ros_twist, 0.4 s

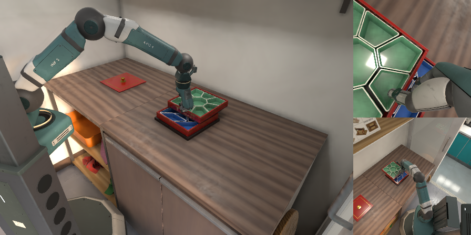R 397 -475 90, 39 46 -80, -52 -60 -60, 0, tips 49 41 120, 21 47 121, 6 41 64. Base. Camera -480 -671 640, 81 20 -56, 24 -97 1

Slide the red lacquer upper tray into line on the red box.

twist: {linear: {x: 0.000, y: -0.001, z: -0.037}, angular: {x: 0.00, y: 0.00, z: 0.00}}
gripper: {position: 0.000}
thumb: {thumb_x: 0.000, thumb_y: 0.000, thumb_z: 0.000}
index: {index_x: 0.000, index_y: 0.000, index_z: 0.000}
middle: {middle_x: 0.000, middle_y: 0.000, middle_z: 0.000}
cmd_vel: {linear: {x: 0.000, y: 0.000}, angular: {z: 0.000}}
